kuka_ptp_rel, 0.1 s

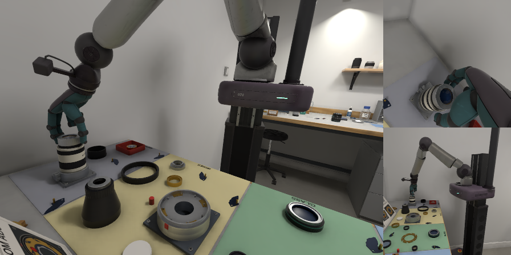R joints 25 57 -33 91 16 17 35, 399 -449 113, -2 13 -99, 2 -99 -13, 62, tips 15 9 124, 24 85 126, 6 85 125, -10 40 66, -21 39 60. Torso joints 782. Base. Camera 727 -28 281, -93 -26 -26, -28 96 6

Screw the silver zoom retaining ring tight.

PTP_REL {A1 -0.41, A2 0.68, A3 -1.00, A4 -0.52, A5 0.87, A6 1.49, A7 0.94}
GRIP(61.3)
